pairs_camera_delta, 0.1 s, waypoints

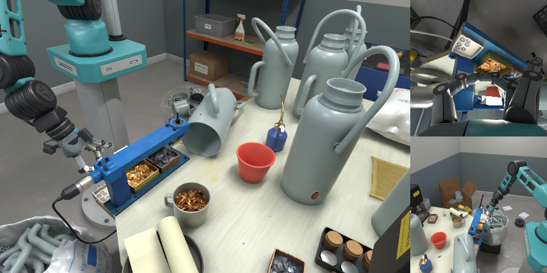R -294 85 653, 44 74 52, 0 -58 82, 0, tips 0 -7 108, 19 80 114, 0 6 109, -19 80 114. Camera 565, 4 -80 -60

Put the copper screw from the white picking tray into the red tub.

position x=+2 y=-22 z=-15 rotation rx=+0.7 ry=-0.1 rz=-0.7 thumb thumb_x=+0 thumb_y=+3 thumb_z=-2 index index_x=+0 index_y=+0 index_z=+0 middle middle_x=+0 middle_y=-3 middle_z=-1 ring ring_x=+0 ring_y=+0 ring_z=+0
